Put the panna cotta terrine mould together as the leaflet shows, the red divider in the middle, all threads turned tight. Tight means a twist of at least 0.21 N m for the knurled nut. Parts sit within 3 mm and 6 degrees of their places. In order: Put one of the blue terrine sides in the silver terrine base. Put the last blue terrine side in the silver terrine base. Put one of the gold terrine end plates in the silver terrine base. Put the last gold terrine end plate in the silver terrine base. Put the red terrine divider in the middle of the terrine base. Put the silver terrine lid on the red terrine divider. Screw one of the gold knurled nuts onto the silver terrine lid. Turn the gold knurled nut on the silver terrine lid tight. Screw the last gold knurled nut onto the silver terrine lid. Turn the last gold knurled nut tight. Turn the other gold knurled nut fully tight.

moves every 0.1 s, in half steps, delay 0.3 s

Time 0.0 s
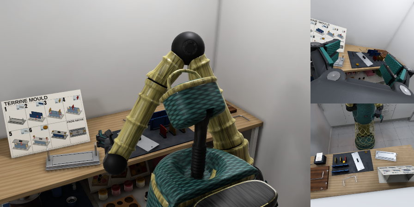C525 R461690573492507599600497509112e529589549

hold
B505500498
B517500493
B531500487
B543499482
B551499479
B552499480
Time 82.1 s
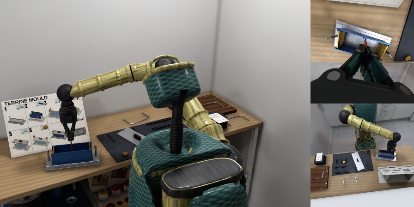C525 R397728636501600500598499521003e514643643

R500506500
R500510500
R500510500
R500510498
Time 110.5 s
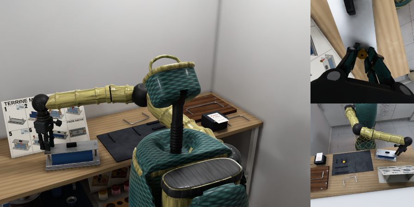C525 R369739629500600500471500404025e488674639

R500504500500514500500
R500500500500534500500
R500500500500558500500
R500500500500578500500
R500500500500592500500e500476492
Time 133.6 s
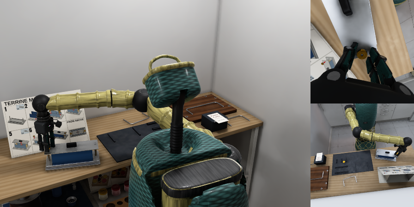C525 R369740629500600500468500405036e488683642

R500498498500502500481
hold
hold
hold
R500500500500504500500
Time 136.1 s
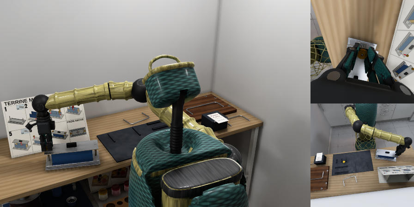C525 R369740629500600500494500600025e487666636

R502500500500604498500
R502500498500604500500e493468479
R502500498500604500500
R502500498500606498500
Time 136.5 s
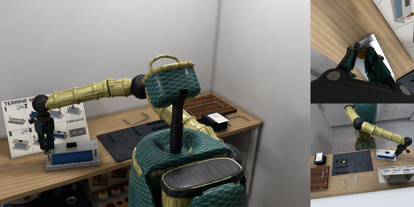C525 R369740629500600500567500574025e487661633

R502500498500606498500
R502502498500608498500
R502502498500606498500
R502502500500596498500
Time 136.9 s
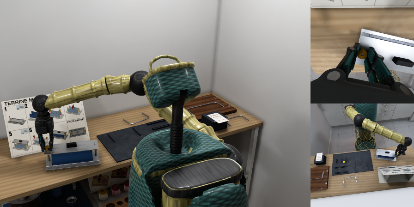C525 R369740629499600500600501503025e486654629

R502502500500582498500
R502502500500570498500
R502502498500556498500
R502502498500530498500
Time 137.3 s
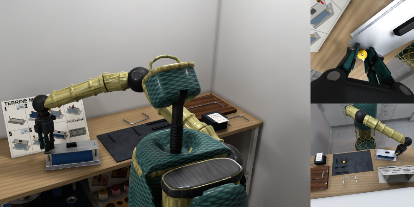C525 R369740629499600500572501431025e484648624

hold
hold
R502500500500500498517
hold
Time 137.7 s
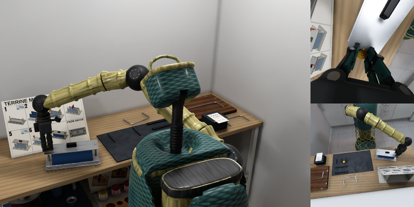C525 R368740629499600500539500408025e483645620

hold
hold
R500496500
R502482500500498500500
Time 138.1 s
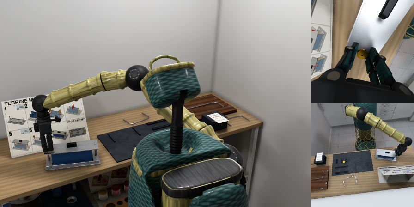C525 R369740629500600500538500407040e482645620

R509468504500494502500
R528468514498484502500
R546474525498472502500
R560484532497462505500
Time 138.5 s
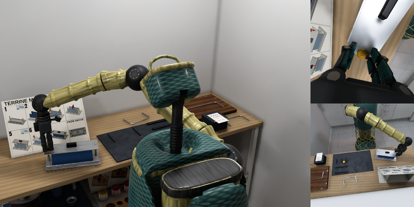C525 R369738629500600500539500408042e483644620

R567492534497458505500
R569496536497458503500
R569496536497456503500
R569498536495456503500
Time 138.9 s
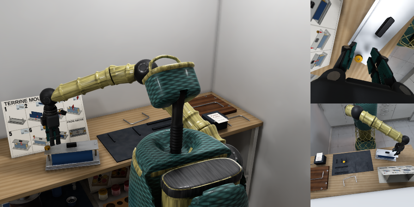C525 R378733634498600499556500417042e494640627

R569500536495458503500
R569502536494458501500
R569502534494458501500
R569500536496458501500
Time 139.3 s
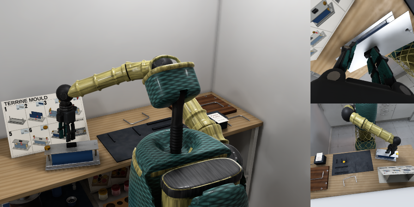C525 R393732642496600495580501441042e511640639

R569500536496458501500
R569502534494456499500
R567502536494456499500
R570502538496458499500
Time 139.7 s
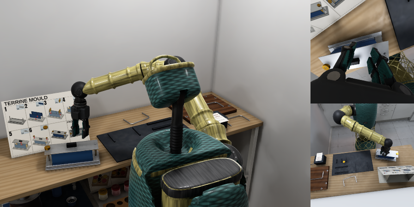C525 R409732650496599490595501470042e527643649

R571502535496458499500
R569502534493458497500
R567502534493458497500
R567502536495458497500
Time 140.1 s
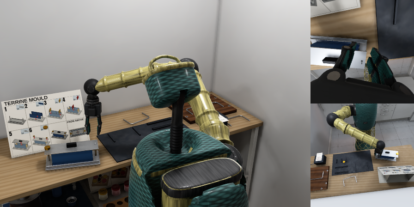C525 R425733658500599486600501503042e541648656

R571502535495456497500
R571500535495456497500
R569500536497458497500e545518510
R567502536497458495500
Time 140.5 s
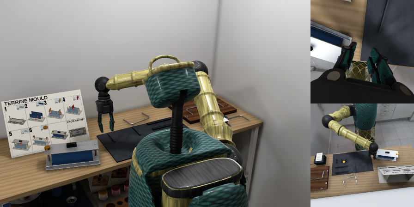C525 R440733666506598482594501535042e553653660

R569502536497458495500
R569500536497458495500
R569500536497456495500
R568502538497456495500
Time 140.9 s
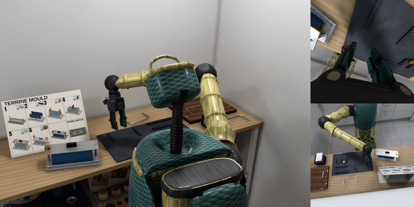C525 R456734674514597482577500564042e564657662

R567502536499458494500
R569500536499458494500
R569500536499456494500
R570500538499456494500e547508498
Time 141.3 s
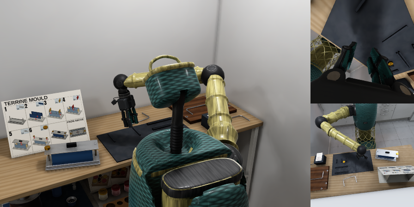C525 R472734683522596486552501586042e574659663

R570502538501458494500e549510497
R569502536501458494500
R567504536501458494500
R567506536501458494500
